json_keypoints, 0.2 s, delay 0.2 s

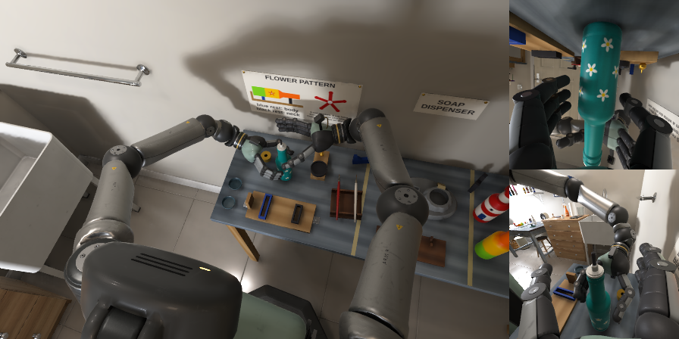R 592 71 208, -42 90 -12, 90 43 -1, 126, tips 0 -76 145, 23 74 147, 0 74 147, -23 74 146. L 584 81 94, -10 -95 -31, 100 -10 0, 75, tips 0 49 145, 23 -44 147, 0 -44 146, -23 -44 147. Base. Camera 115 -157 1050, 38 30 -88, 37 -92 -15
{"right": {"points": [642.8, -36.6, 222.7, 525.9, 40.0, 209.0, 658.0, 102.2, 207.3], "thumb": [0.0, -75.6, 144.7], "index": [23.0, 74.4, 146.8], "middle": [0.0, 73.9, 147.0], "ring": [-23.0, 73.7, 146.4]}, "left": {"points": [595.7, 194.7, 130.6, 631.7, 76.3, 93.7, 536.9, 85.8, 93.9], "thumb": [0.0, 48.9, 144.6], "index": [23.0, -44.1, 146.8], "middle": [0.0, -44.0, 146.4], "ring": [-23.0, -44.2, 146.8]}, "base": [0.0, 0.0, 0.000]}

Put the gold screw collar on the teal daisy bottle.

{"right": {"points": [642.8, -36.7, 222.5, 525.9, 40.0, 208.9, 658.1, 102.1, 207.1], "thumb": [0.0, -75.9, 144.4], "index": [23.0, 74.5, 146.4], "middle": [0.0, 74.3, 146.9], "ring": [-23.0, 74.4, 146.5]}, "left": {"points": [601.4, 242.2, 146.2, 636.4, 124.0, 109.1, 543.5, 133.3, 109.3], "thumb": [0.0, 46.3, 144.6], "index": [23.0, -44.0, 146.6], "middle": [0.0, -45.0, 146.4], "ring": [-23.0, -44.8, 146.8]}, "base": [0.0, 0.1, 0.000]}
